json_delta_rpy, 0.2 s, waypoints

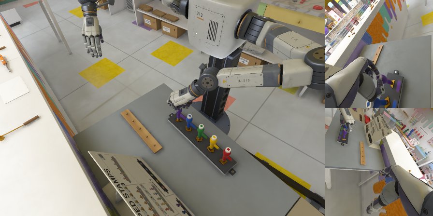R 540 -319 1113, 0 0 -100, 65 76 0, 96, tips 15 -12 123, 21 106 124, 4 106 125, -13 107 122, -28 104 102. L 475 137 967, 3 -2 -100, -64 77 -3, 6, tips 17 -32 106, 18 -61 108, 7 -45 63, -10 -43 56, -22 -42 51. Base. Camera 885 500 1638, -42 -48 -77, -71 70 -5

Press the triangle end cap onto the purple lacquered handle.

{"right": {"position": {"x": 0.1, "y": -0.1, "z": -0.2}, "ring": {"ring_x": 0.0, "ring_y": -0.1, "ring_z": 0.0}}, "left": {"position": {"x": 0.2, "y": 0.4, "z": 0.0}, "thumb": {"thumb_x": 0.0, "thumb_y": 1.0, "thumb_z": 0.0}, "index": {"index_x": 0.1, "index_y": -1.1, "index_z": 0.0}, "middle": {"middle_x": 0.0, "middle_y": -0.1, "middle_z": 0.0}, "ring": {"ring_x": -0.1, "ring_y": -0.2, "ring_z": -0.1}, "little": {"little_x": 0.4, "little_y": 0.0, "little_z": -0.1}}, "base": {"forward": 0.0, "left": 0.1, "turn_left": 0.0}}
